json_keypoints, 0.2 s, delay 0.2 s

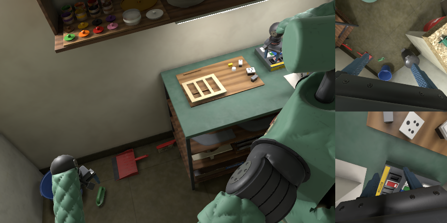R 492 -831 926, 0 -1 -100, 100 -2 0, 62. L 648 500 1094, 0 0 -100, 0 100 0, 110. Base. Camera 16 539 2076, 49 -43 -76, -76 -64 -12
{"right": {"points": [491.9, -829.8, 1046.4, 451.2, -829.6, 926.3, 532.9, -831.6, 926.4]}, "left": {"points": [648.5, 499.7, 1213.9, 648.3, 564.6, 1093.9, 648.2, 434.6, 1093.9]}, "base": [0.0, 0.0, 0.000]}

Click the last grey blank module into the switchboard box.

{"right": {"points": [507.1, -758.4, 1046.1, 477.1, -786.2, 926.1, 538.0, -731.7, 926.1]}, "left": {"points": [649.1, 498.5, 1214.2, 648.8, 563.4, 1094.2, 648.7, 433.4, 1094.3]}}
